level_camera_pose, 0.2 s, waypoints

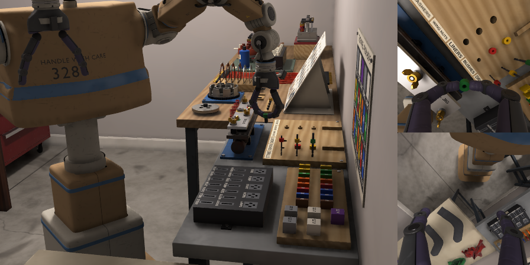R -341 227 1161, 0 100 0, 82 0 57, 126, tips 0 -74 146, 0 74 147. L 190 452 1501, 1 100 -1, 67 -1 -74, 13, tips 0 16 129, 0 -13 130. Base. Camera 1403, -1 31 95, 100 3 0
R415557540500600500582500557126t500500500i500500500 L548613625501600499567499426013t500500500i500500500 B500500500

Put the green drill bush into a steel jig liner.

L535608630500600500567500426000t500493497i500511494
